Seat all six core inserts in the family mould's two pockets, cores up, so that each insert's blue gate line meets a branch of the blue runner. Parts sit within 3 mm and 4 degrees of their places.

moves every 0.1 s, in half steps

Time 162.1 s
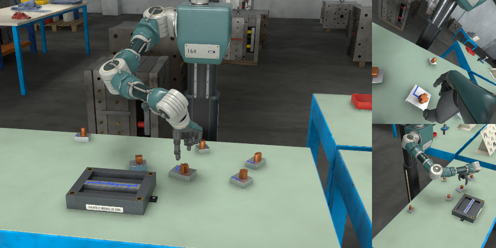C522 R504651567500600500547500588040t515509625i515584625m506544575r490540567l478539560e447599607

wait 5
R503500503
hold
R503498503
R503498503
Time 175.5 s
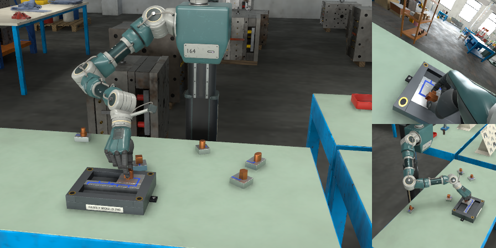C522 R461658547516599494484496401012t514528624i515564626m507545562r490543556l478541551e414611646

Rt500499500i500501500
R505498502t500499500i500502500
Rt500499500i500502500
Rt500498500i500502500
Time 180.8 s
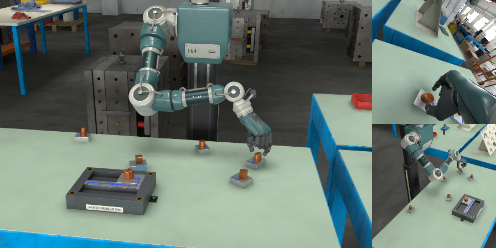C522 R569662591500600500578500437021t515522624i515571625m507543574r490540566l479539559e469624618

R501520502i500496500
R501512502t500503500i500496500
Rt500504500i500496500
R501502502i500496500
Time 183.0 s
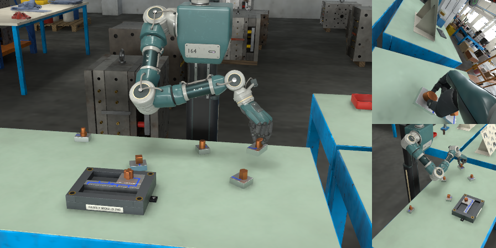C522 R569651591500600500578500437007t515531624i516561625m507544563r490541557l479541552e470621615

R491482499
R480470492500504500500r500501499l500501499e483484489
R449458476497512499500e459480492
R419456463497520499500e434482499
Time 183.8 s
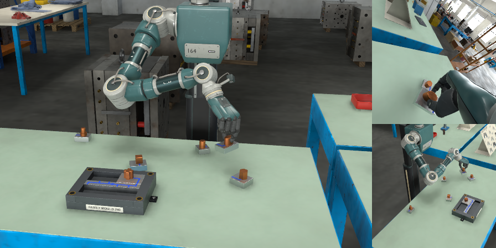C522 R537643577502600497560496420007t515531624i516561625m507545563r490542556l478542551e447617618

R380496444496528499500e414484538
R380496444496528499500e421482539
R380496444494528500500e428480541
R380496444494528500500e434478541
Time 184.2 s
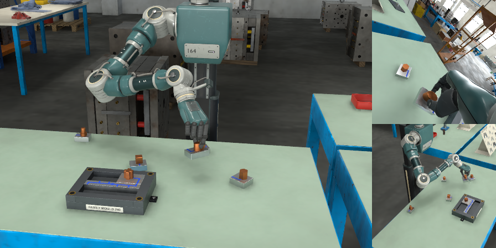C522 R512642564502600493544493410007t515531624i516561625m507545563r490542556l478542551e430614627

R380496445496528499500e442478538
R378496446496528499500e447478536
R380494444494528502500e455478533
R380496444494530502500e462478529
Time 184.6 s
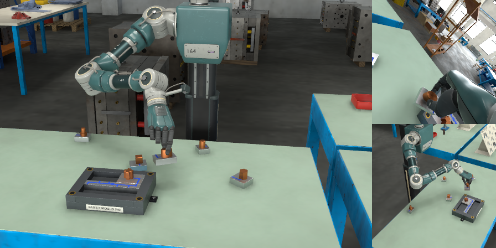C522 R487643552500599489525490404007t515531624i516561625m507545563r490542556l478542551e419609634

R380496444494530502500e468478524
R380494444494528502500e473482520
R380492444494528502500e479482514
R380494445494528502500t507539479r500501500e484484508
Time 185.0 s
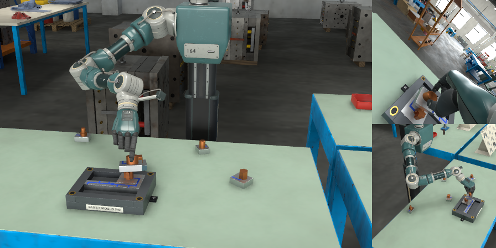C522 R461643540497599487505487401007t515531624i516561625m507545563r490542556l478542551e414605638

R383494447494528502500e488484502
R391496450494526502500
R414496461496520501500
R441502472496514501500
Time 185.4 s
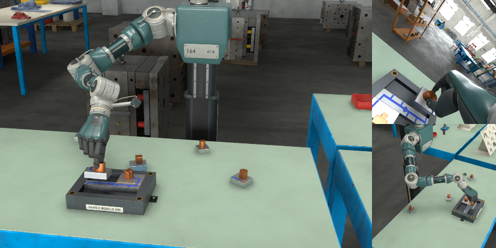C522 R440643530495599485489484402007t517532624i516562625m507545563r490543556l478542551e413603638

R472516487t504538480
R493532498499504503500
R503532503
R503520503
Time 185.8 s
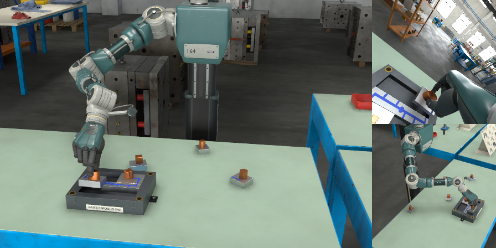C522 R437649529493599484486484402007t518532624i516562625m507545563r490543556l478542551e414605638

R503508503
hold
hold
hold
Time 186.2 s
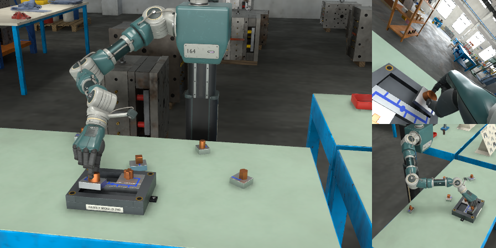C522 R437651529493599484486484402007t518532624i516562625m507545563r490543556l478542551e414606638

hold
hold
R504492501t502538480
hold
R505492502
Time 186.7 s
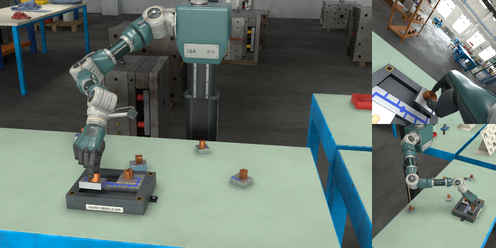C522 R438650529493599484486483402007t517532624i516562625m507545563r490543556l478542551e414606638

hold
hold
R499502504497494499500
R498508507497490497500
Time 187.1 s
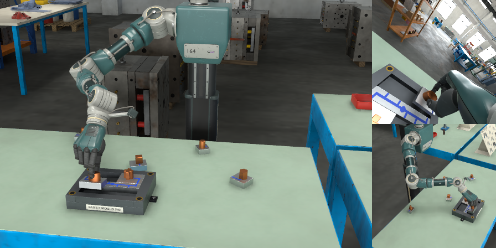C522 R438650529494598484488483402007t516532624i516562625m507545563r490543556l478542551e414606639

R499510509497492497500
R500506506
R503502509
R504498511
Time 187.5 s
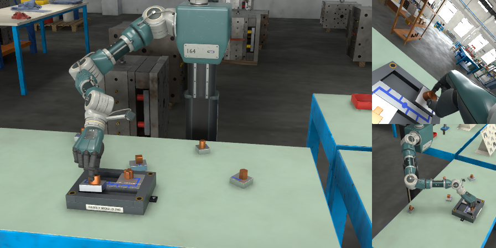C522 R437653530496598482491482402007t516532624i516562625m507545563r490543556l478542551e413606641

R504498505510500498500
R502500495520500497500
R503502490525500497500
R504504492521498499500
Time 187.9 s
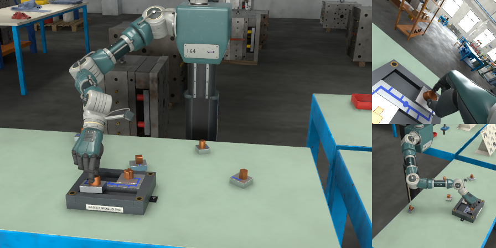C522 R437654529497600492490492401007t516532624i516562625m507545563r490543556l478542551e415605637

R502506495513498502500
R501510497506500504500
R500510500
R499508503501500504500
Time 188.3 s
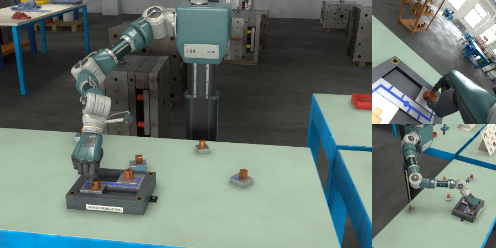C522 R437657529496600499491498400007t516532624i516562625m507545563r490543556l478542551e417605633

R497504503
R497500503
R497498503
hold
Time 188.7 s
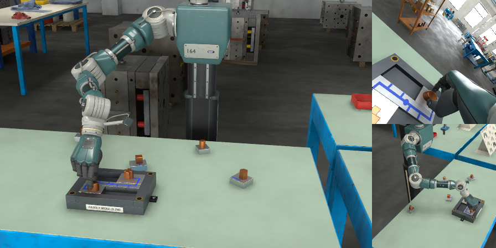C522 R436658529495600499491498400007t516532624i516562625m507545563r490543556l478542551e417605633

R499496503
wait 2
R501498502t501520493i504478492
Rt499500500i500499500
Rt499499500i499501500
R501498502t499499500i499501500
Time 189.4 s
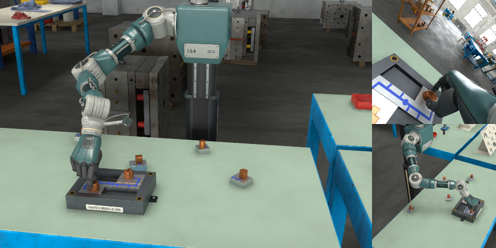C522 R436658529495600499491498400009t517530624i516563626m507545563r490543556l478542551e417605633

Rt500499499i500501499
Rt500498499i500502499
Rt499491500i499509500m500499504r500498503l500498503
Rt499489500i500512500m500498507r500497504
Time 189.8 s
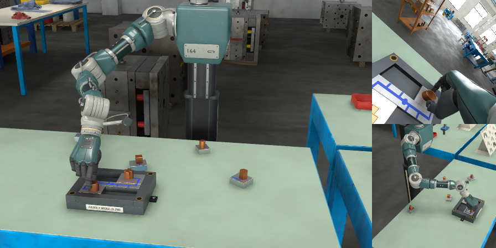C522 R436658529495600499491499400014t516527623i515567625m507544563r490542557l478542551e417605633

R505500502t499491501i500508501m499499509r500498506l501498506
Ri500503500l500500504
Rm500501504l500500502
Rm500501503r500500502l500500502
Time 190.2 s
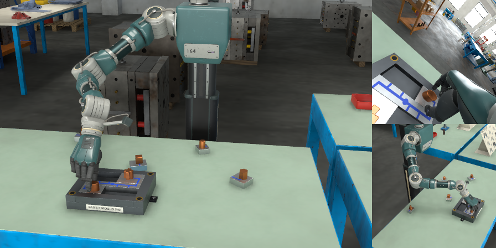C522 R436658529495600499491499400027t515518624i515575625m506543572r490540562l478540557e417605633

Rm500500502r500500502
Rr500500502
R503490503r500500502l501500501e497492497
R505476502r500500502e493486498
R505462502l500500501
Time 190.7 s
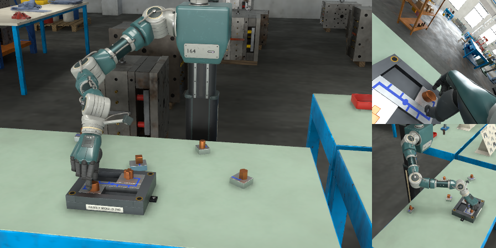C522 R436656529495600499491498400027t515518624i515575625m506543574r490540565l479540559e416604633

R506458506l500499501
R518464515500494500500
R541480530500488500500
R563494550500480500500
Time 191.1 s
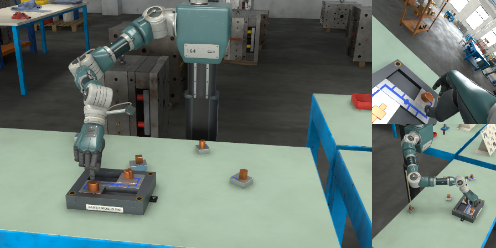C522 R440650532495600499495498400027t515518624i515575625m506543574r490540566l479539560e414602635

R579500565499476498500
R587500577501472497500
R591500582501472497500
R595500585502470499500e486502526
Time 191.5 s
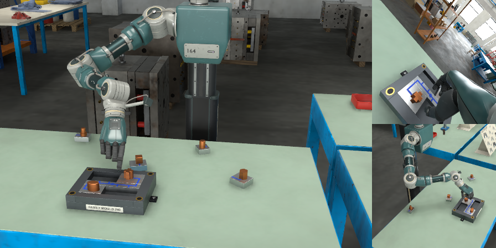C522 R457650546496600497514498401027t515518624i515575625m506543574r490540566l479539560e411604642

R596502589502470499500e489502523
R595500591502470499500
R596500595503472497500
R596500599503472497500
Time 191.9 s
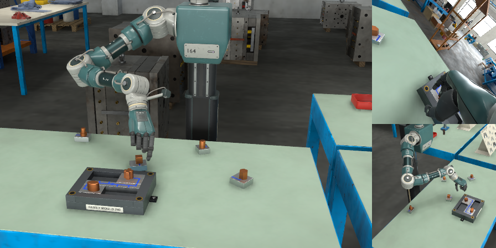C522 R476650565497600497534498406027t515518624i515575625m506543574r490540566l479539560e409605646

R596502601504470499500
R598500605502470499500
R598500607502470499500
R598500611502470499500e519526500
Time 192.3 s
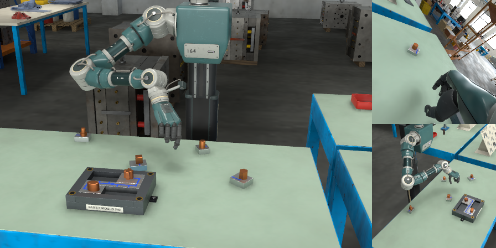C522 R495650586498600498553499415027t515518624i515575625m506543574r490540566l479539560e412610648

R597500614502470499500e526530495
R595502615504472499500e534540494
R591506610504474499500e542548493
R573516591502480499500e539544501
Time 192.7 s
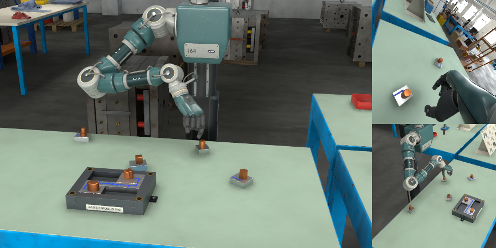C522 R514651609499600499568500427027t515518624i515575625m506543574r490540566l479539560e419618647

R547532560500486500500
R524538532
R509532514
R503518503
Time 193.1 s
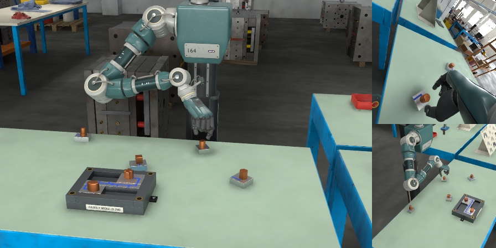C522 R521657618499600499573500431027t515518624i515575625m506543574r490540566l479539560e423624649

R502508499
R503502501
hold
R503500501500498500500
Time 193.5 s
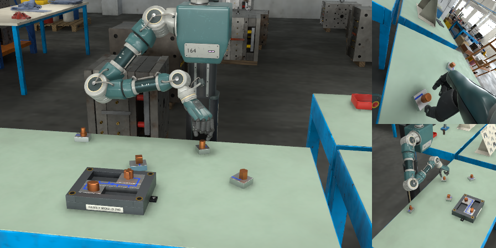C522 R521658618499600500573500431027t515518624i515575625m506543574r490540566l479539560e423624650

hold
R503500501500500500500
hold
Rt500503500i500498500
R503508501500502500500t500505500i500495500
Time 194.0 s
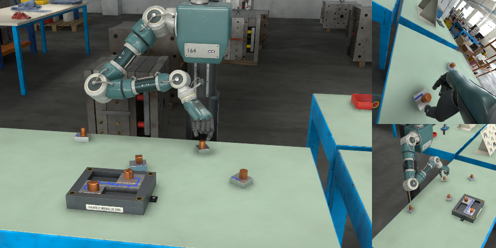C522 R521658618499600500573500432026t515518624i515575625m506543574r490540566l479539560e423624650

R505518502501502497500t500505500
R505524502t500505500i500495500
R503522501t500504500i500495500
R501516502t500504500i500495500
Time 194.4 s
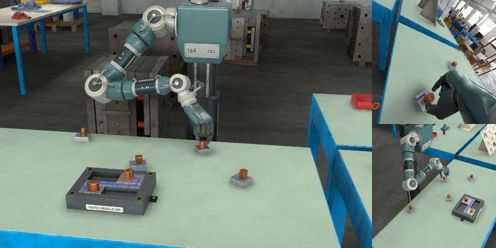C522 R521662618501600500572500431017t516524624i515569625m506543574r490540566l479539560e423625652

R501512502t500504500i500495500
Rt500504500i500495500
R503502501t499505500i500495500
Rt499505500i499500500
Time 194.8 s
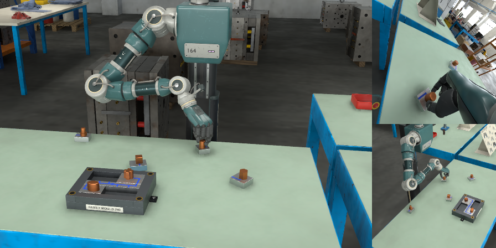C522 R521664618501600500572500431011t515528625i515564626m506543574r490540566l479539560e423625653

Rt500501500i500498500
Rt500508497i501491497m500500499r500500499l500500499
Rt502515495i503483494m500500497r500500497l501500497
Rt502520493i504479492
Ri503480493m500500497r500500497l501501497
Rm500500497r500500497l501501497
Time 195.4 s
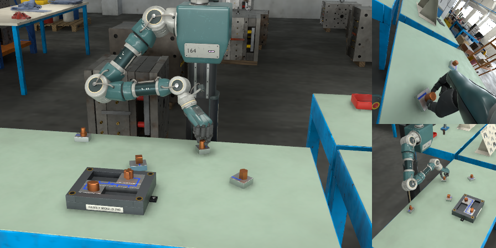C522 R521664618501600500572500431008t516530624i516562625m506543571r490540563l479539557e423625653

Rm500500497r500500497
Rm500500497r500500497l500500498
R501500502m500500497r500500497l500500498
hold
Rm500500497r500501498l500501498
